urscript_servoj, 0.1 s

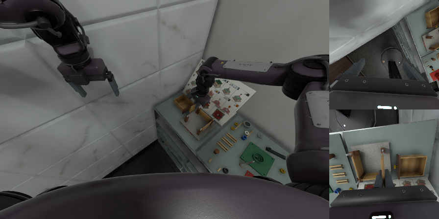R joints 96 33 -118 79 -66 10 13, 552 -218 165, -1 1 -100, 83 55 0, 5. L joints 152 41 -133 115 -76 40 151, 428 221 439, 0 0 -100, 0 -100 0, 110. Torso joints 884. Base. Camera 130 -2 744, 57 -3 -82, -4 -100 0
servoj([1.6679, 0.5828, -2.0587, 1.3761, -1.1518, 0.1672, 0.2233]) # right
rq_move(243) # right
servoj([2.6540, 0.7113, -2.3227, 1.9997, -1.3222, 0.7058, 2.6432]) # left
rq_move(0) # left
set_torso([0.884])
set_base([0.000, 0.000, 0.0000])

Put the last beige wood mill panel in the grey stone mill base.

servoj([1.6478, 0.5701, -2.0634, 1.3595, -1.1328, 0.1576, 0.2064]) # right
rq_move(255) # right
servoj([2.6543, 0.7120, -2.3218, 2.0010, -1.3222, 0.7062, 2.6446]) # left
set_base([0.000, 0.000, -0.0001])
